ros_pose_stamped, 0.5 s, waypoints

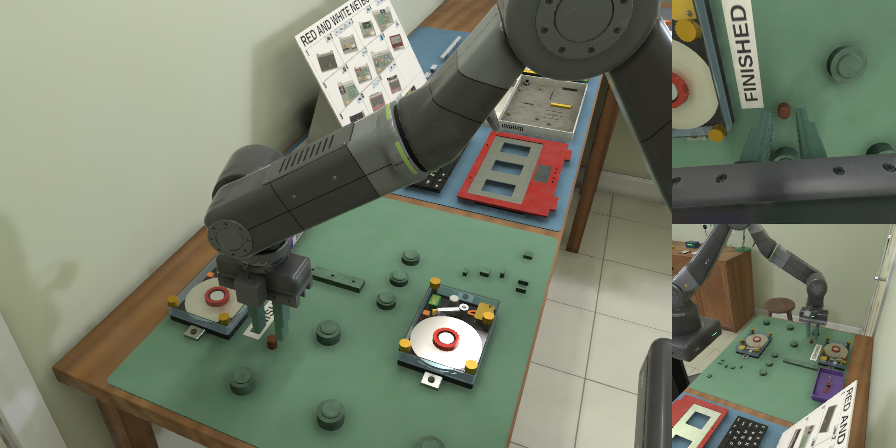R 645 110 38, 0 0 -100, -100 -4 0, 24. Base. Camera 320 574 616, 35 -73 -59, -91 -42 -2
pose: {position: {x: 0.6450, y: 0.1098, z: 0.0385}, orientation: {x: -0.719, y: 0.695, z: -0.001, w: 0.001}}
gripper: {position: 0.0235}
base: {forward: 0.0000, left: 0.0000, turn_left: 0.000}

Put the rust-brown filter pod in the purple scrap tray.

pose: {position: {x: 0.6458, y: 0.1103, z: 0.0208}, orientation: {x: -0.716, y: 0.698, z: -0.001, w: 0.000}}
gripper: {position: 0.0000}
base: {forward: -0.0002, left: 0.0001, turn_left: 0.000}
